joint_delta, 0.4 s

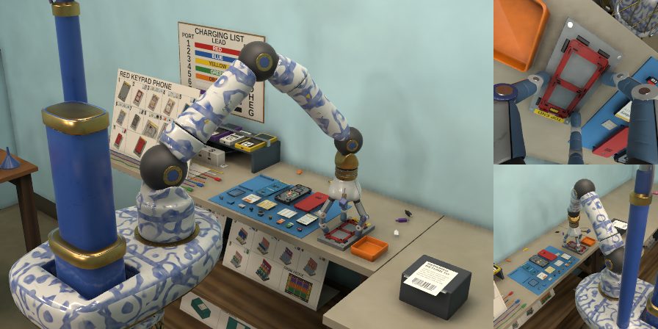R joints 18 42 -15 98 16 41 -132, 495 -237 24, 1 0 -100, 0 100 0, 82, tips 0 -50 147, 42 25 146, -42 25 147. Torso joints 511. Base. Camera -786 -1014 838, 69 61 -39, 66 -75 0

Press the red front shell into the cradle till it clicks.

R498495499501498504502501t500500500i501500500m500500500 B500500500
